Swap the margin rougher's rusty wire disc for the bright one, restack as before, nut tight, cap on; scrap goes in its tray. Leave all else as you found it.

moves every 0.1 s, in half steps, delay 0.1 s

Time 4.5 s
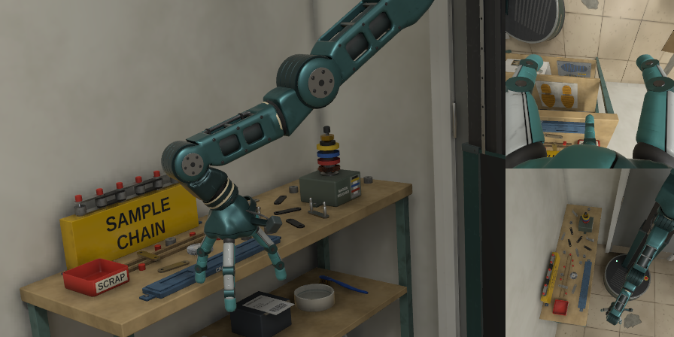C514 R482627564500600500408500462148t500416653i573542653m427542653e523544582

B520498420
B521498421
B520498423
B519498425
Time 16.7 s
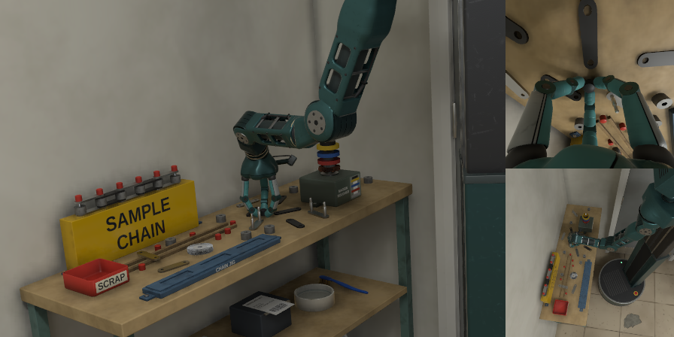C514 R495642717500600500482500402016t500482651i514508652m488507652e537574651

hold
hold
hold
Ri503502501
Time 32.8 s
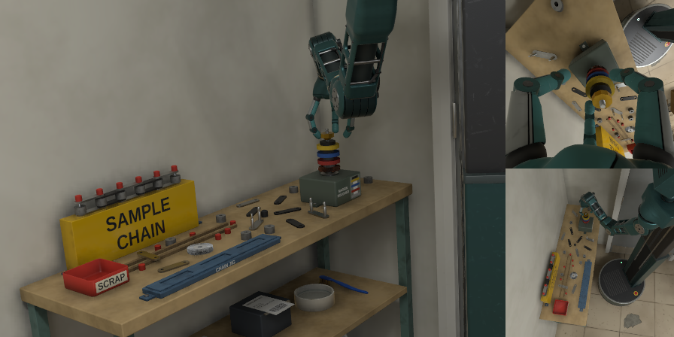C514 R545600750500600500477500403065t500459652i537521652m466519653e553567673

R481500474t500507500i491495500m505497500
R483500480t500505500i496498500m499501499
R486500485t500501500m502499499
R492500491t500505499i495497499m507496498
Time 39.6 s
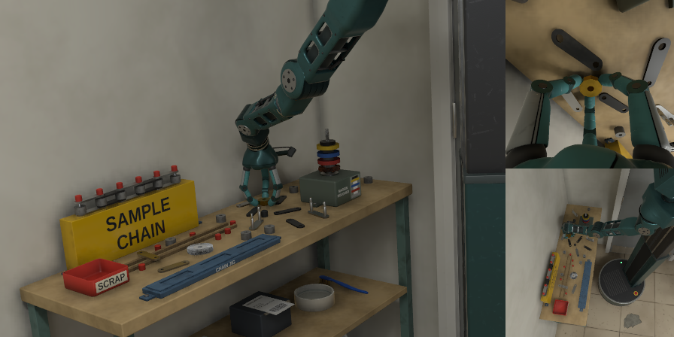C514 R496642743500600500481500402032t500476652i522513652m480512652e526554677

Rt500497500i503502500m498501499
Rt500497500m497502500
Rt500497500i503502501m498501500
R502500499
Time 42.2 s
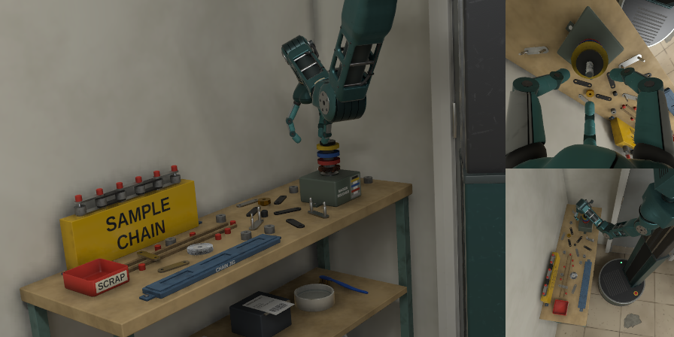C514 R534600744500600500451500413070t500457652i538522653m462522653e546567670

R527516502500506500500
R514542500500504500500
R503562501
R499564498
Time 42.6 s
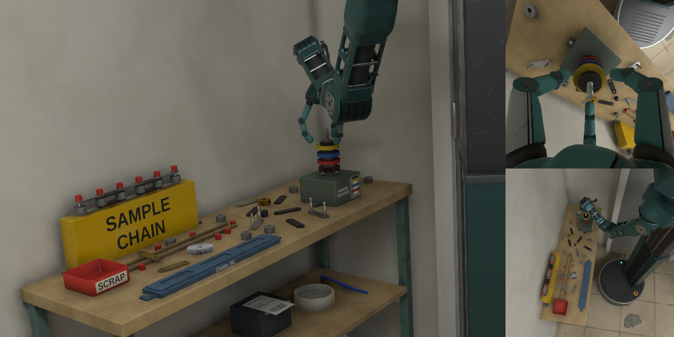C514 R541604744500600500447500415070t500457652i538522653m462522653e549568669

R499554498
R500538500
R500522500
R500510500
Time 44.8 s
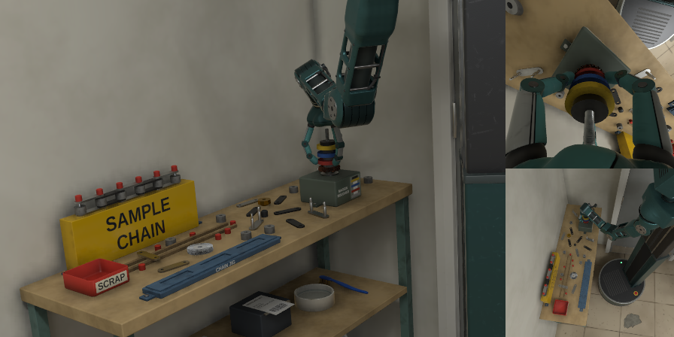C514 R541617744500600500447500415051t500465652i529517652m471517652e550570666

R500470500
R500460500
R499458498
R499466498
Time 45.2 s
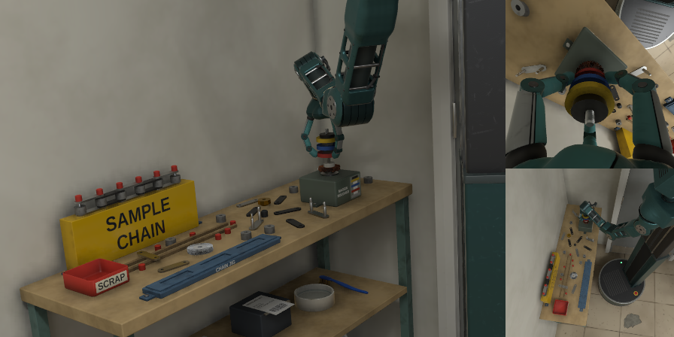C514 R541610744500600500447500415051t500465652i529517652m471517652e549570668

R500480500
R500490500
hold
hold
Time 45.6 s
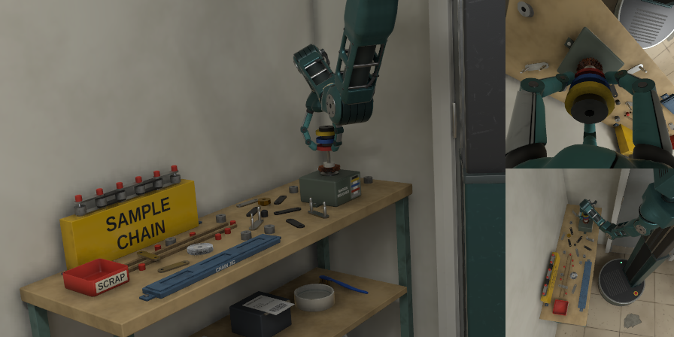C514 R541607744500600500447500415051t500465652i529517652m471517652e549569668

hold
R500486500
R500470500
R500454500
R502446499
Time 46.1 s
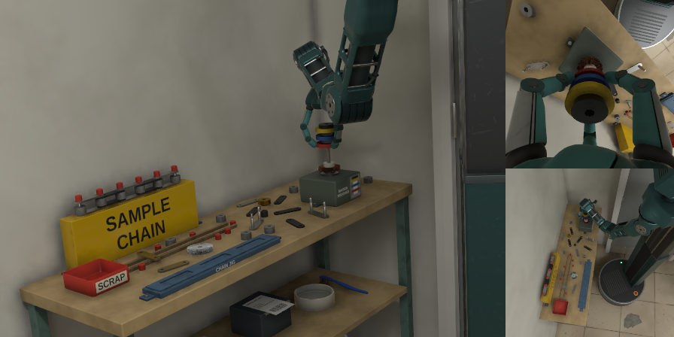C514 R541604744500600500447500415051t500465652i529517652m471517652e549569669

R502448499
R502456499
R499470498
R499480498
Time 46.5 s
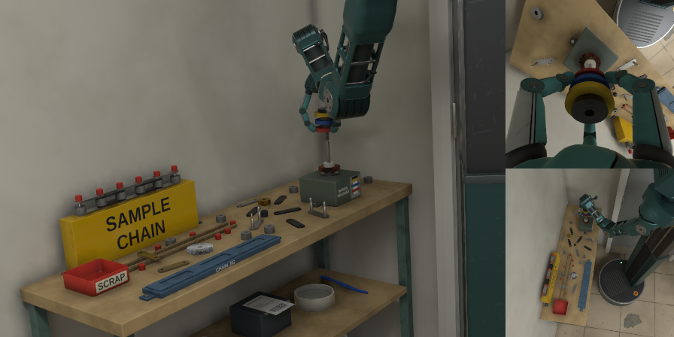C514 R541593744500600500447500415051t500465652i529517652m471517652e548566673

R500490500
R500494500
R503490501500502500500
R509484504500504500500
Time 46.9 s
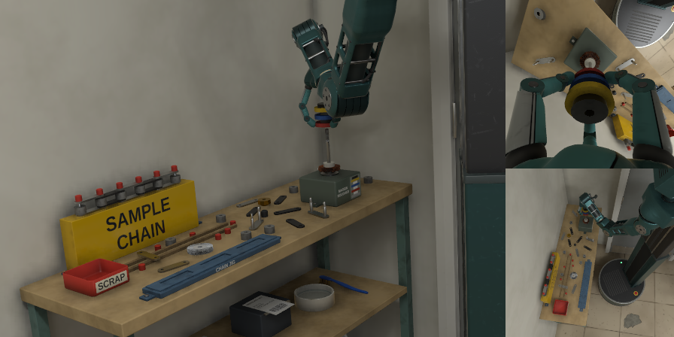C514 R541591744500600500447500415051t500465652i529517652m471517652e548566673

R524490508500504500500
R539502516500506500500
R553520523500510500500
R565536527500512500500
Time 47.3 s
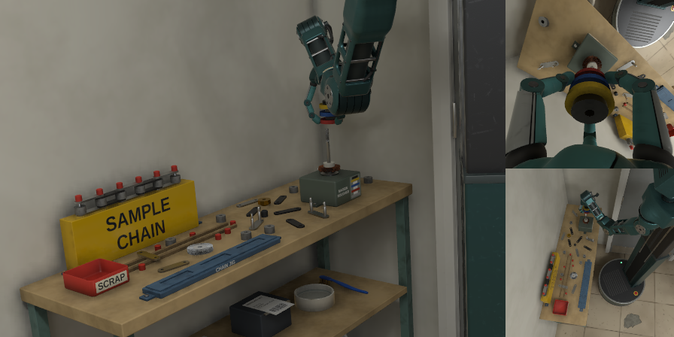C514 R547591747500600500443500418051t500466652i529517652m471517652e551564676

R571550530500514500500
R574560531500514500500
R568568528502514499500
R557572523502514499500
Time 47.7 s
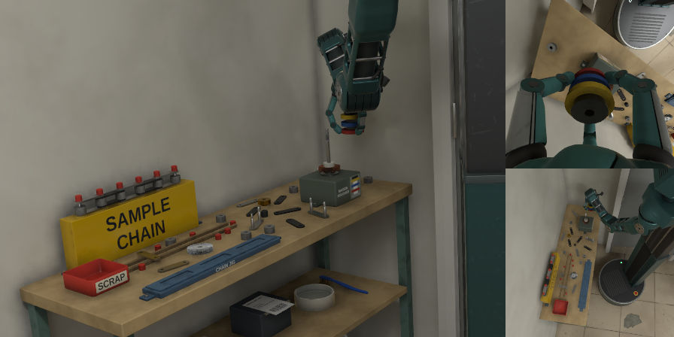C514 R561601753500600499436499423051t500465652i529517652m471517652e556564677

R544572517502514499500
R533570515502512499500
R524566511502510499500
R516562506502510499500
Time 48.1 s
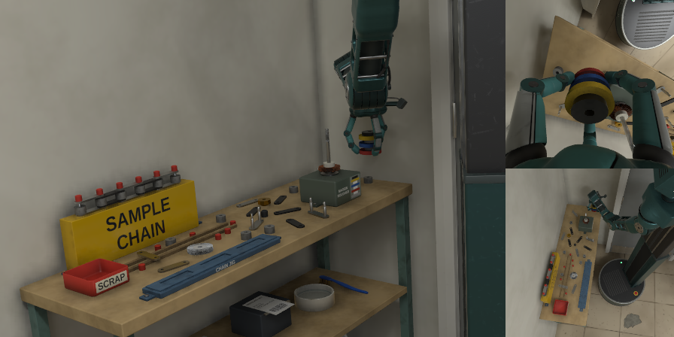C514 R571617757500600499429499430051t500465652i529517652m471517652e560563679

R512558504502510499500i484489494m516490494
R507554503500508500500i484489494m516490494
R504548502500508500500i484489494m516490494
R503544501502506499500i484489494m516490494
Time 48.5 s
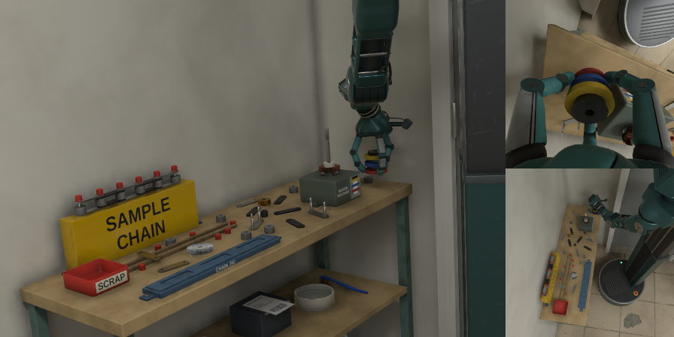C514 R574631758500600499424499435051t500466652i529517652m471517652e561560682

R500538500i484489494m516490494
R499532498i484489494m516490494
R500522500i484489494m516490494
R500516500500502500500t500510497i488492495m512492495
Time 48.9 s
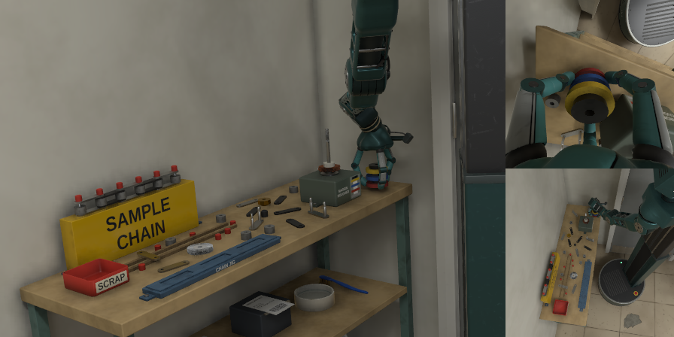C514 R574640758500600500422500437051t500466652i529517652m471517652e561556686

R498508501t500503499i496497499m504497499
Rt500499500i501500500m499500500
Rt500499500m499501500
Rt500499500i502501500m498501500
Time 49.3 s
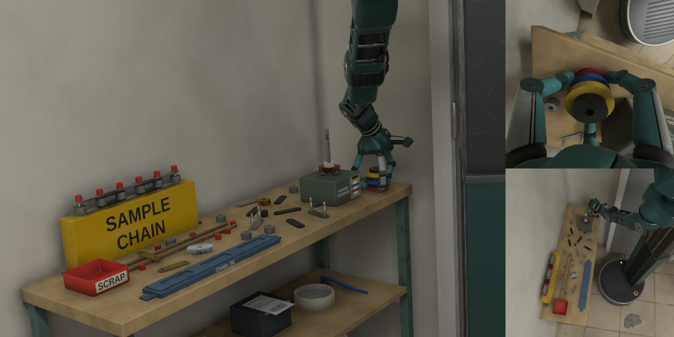C514 R574642758500600500422500438053t500464652i530517652m470517652e561552690

Rt500498500i502501500m498501500
Rt500495500i506503500m494504500
Rt500493500i508505500m491505500
Rt500495500i509505500m490506500
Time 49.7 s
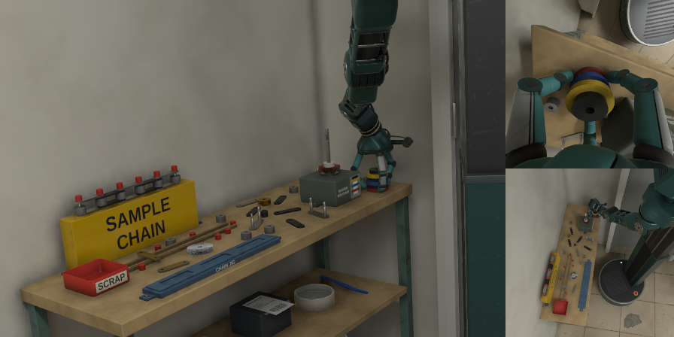C514 R574642759500600500422500438058t500461652i532519652m468518652e561552690

R501502497i507504500
Ri505503501m495503501
hold
Rm498501501
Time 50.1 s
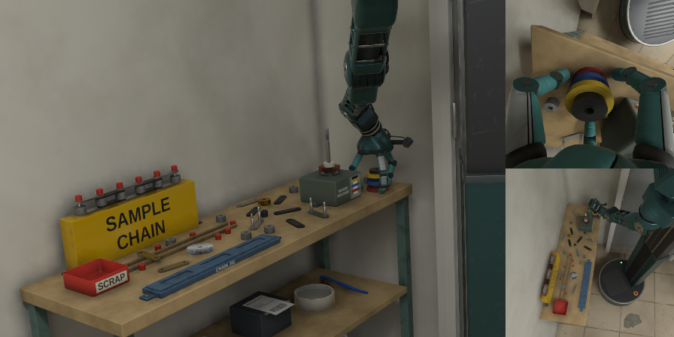C514 R574642758500600500422500438075t500456652i541524652m459524652e561553689

hold
Ri500500501m500500501
R499502498
R499492498500498500500i499499500m501499500
R499478498t500501500i498499500m502499500
R500458500t500503500i496498499m504498499
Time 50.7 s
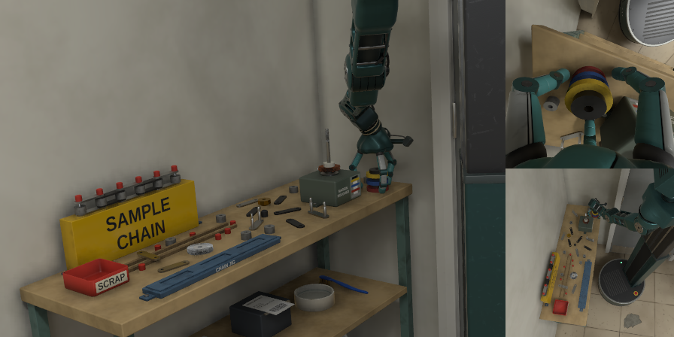C514 R574640758500600500422500437074t500456652i540523653m460523653e561554688

R502442499t500512497i485491496m515491496
R501432497t500502500i497498500m503498500
R498426497t500497501i502501501m498501501
R485418495500496500500
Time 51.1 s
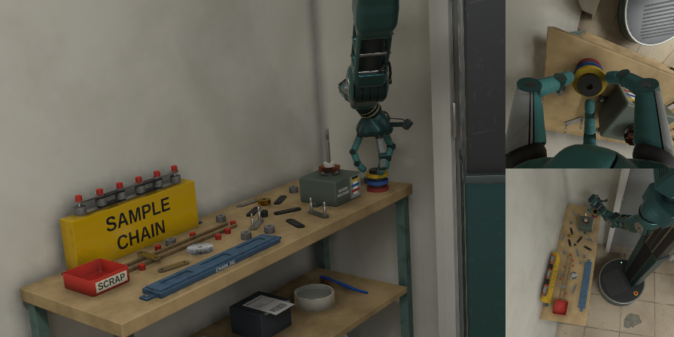C514 R574627758500600500422500437059t500462652i532519652m468519652e561560682

R469412489500490500500
R452408481500486500500t500499500
R443408474498486501500
R435410473498486501500
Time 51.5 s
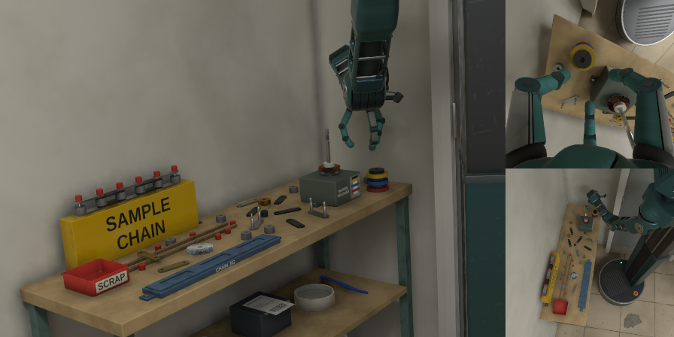C514 R567608755500600501427501431067t500458653i536521653m464521653e559563678

R431416470498484501500
R432432472500486500500
R436452474499488498500
R443484477497490499500
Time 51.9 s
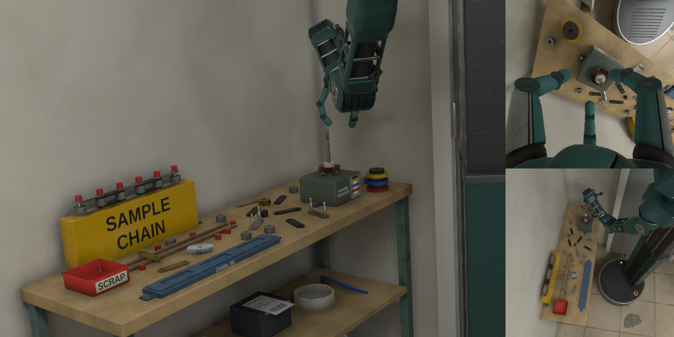C514 R551591748500600501436501423067t500458652i536521653m464521653e551564677

R451518479498492501500
R463560483498490501500
R475588490500488500500
R484598494501488502500
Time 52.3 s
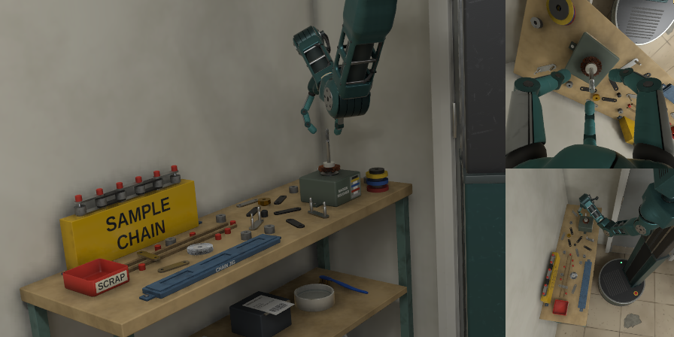C514 R542602744501600499442500418067t500458652i536521653m464521653e549567671

R493590497501488502500
R499572498
R500554500
R500538500
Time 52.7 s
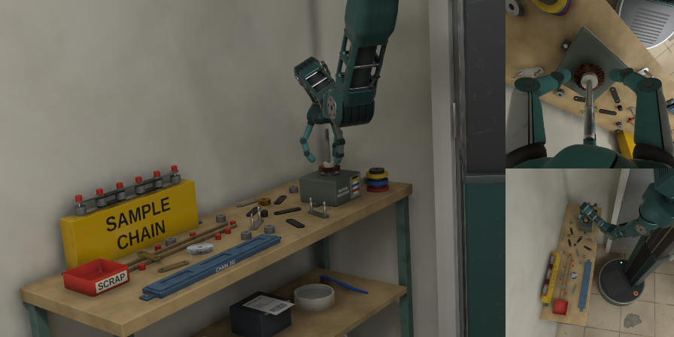C514 R541617744500600500447500415067t500458652i536521653m464521653e550570667

R500522500t500503500i497498500m503498500
R500510500t500505500i495497500m505497500
Rt500505500
Rt500505500i495497500m505497500
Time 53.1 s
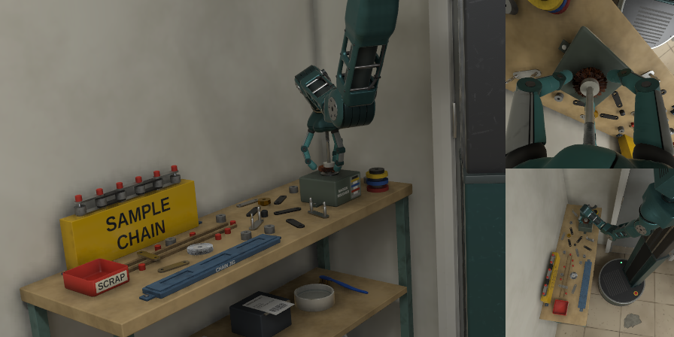C514 R541620744500600500447500416058t500462652i533519653m468519653e550570666

Rt500505500i495497500m505497500
Rt500501500i499500500m505497500
Rt500506498i492495497m507496497
Rt500517494i479488491m520489491
Rt500526489i468481483m531482483
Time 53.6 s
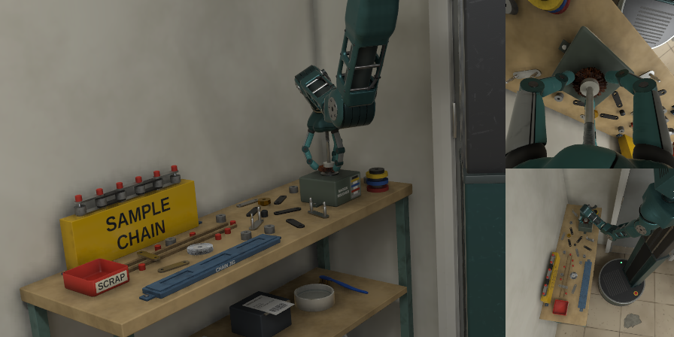C514 R541620744500600500447500416052t500465652i530518652m471517652e550571666

Rt500528488i466480481m532481482
Rt500519492i472484486m526485486
Ri471484485m527484485
Rt500520491i471483484m528484484
Ri470483484
hold
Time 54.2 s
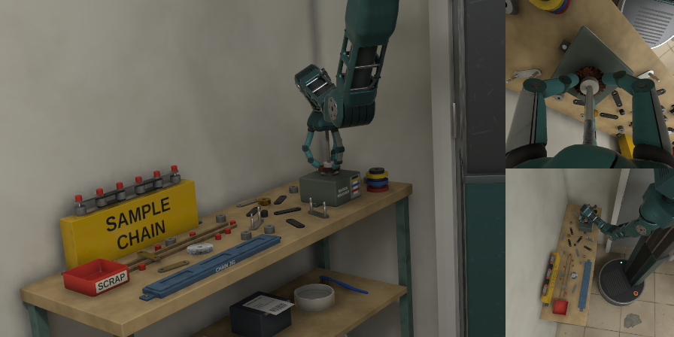C514 R541620744500600500447500415043t500471650i527516651m475515650e550570666

R500508500
R500498500
R502482499
R500456500
R500436500
R500426500
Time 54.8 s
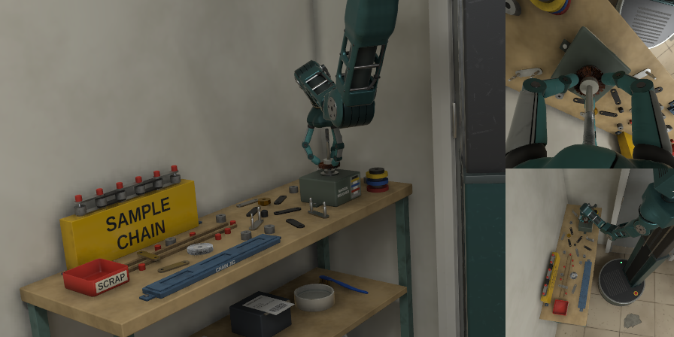C514 R541616744500600500446500416042t500471650i526515651m475515651e550570667

R500426500
R500430500
R500436500
R500448500
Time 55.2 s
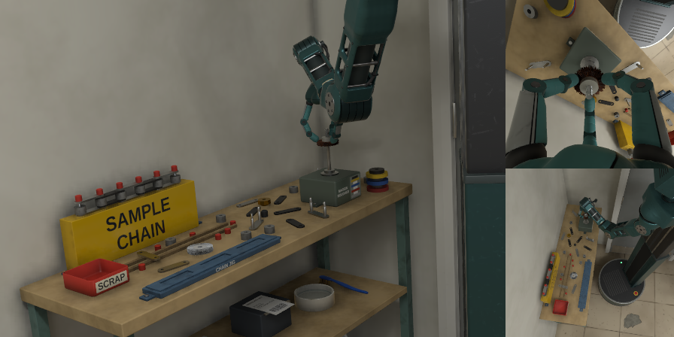C514 R541600744500600500446500416042t500471650i526515651m475515651e549568670

R500460500
R500472500
R500482500
R500492500
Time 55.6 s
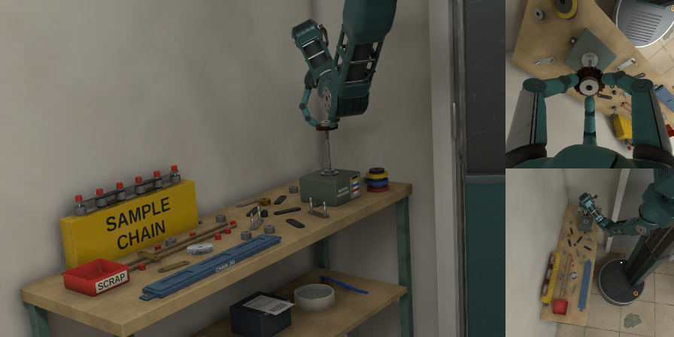C514 R541591744500600500446500416042t500471650i526515651m475515651e548565674

hold
hold
hold
hold
R492492491500498500500
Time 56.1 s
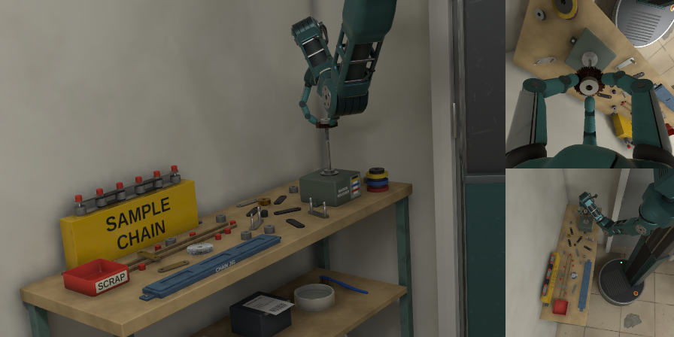C514 R541590744500600500446500416042t500471650i526515651m475515651e548565674

R481486481500496500500
R467482467500492500500
R453482452500488500500
R437480438500486500500
